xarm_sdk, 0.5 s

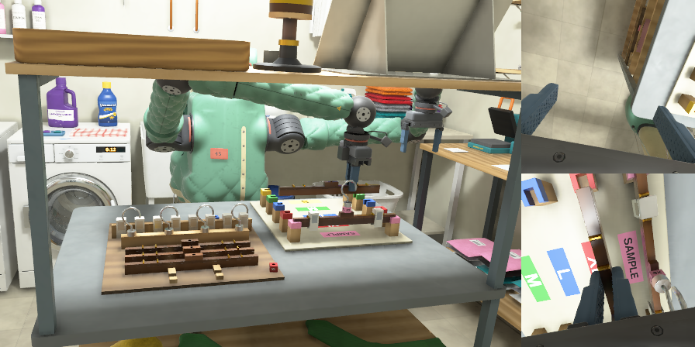R 690 242 139, 0 -1 -100, 100 0 0, 11. L 516 565 208, 0 0 -100, 0 -100 0, 110. Base. Camera 1830 -344 500, -93 26 -26, 26 97 5
right.set_servo_cartesian([689.7, 241.7, 138.9, -179.9, 0.4, 90.1])
right.set_gripper_position(86)
left.set_servo_cartesian([515.8, 565.5, 207.6, -180.0, 0.1, 0.0])
left.set_gripper_position(850)
base.move(0.0, 0.0, 0.0)

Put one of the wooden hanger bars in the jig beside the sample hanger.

right.set_servo_cartesian([683.2, 264.1, 108.2, -179.9, 0.1, 90.1])
right.set_gripper_position(0)
left.set_servo_cartesian([515.9, 564.7, 207.9, -180.0, 0.1, 0.0])
base.move(0.0, 0.1, 0.0)
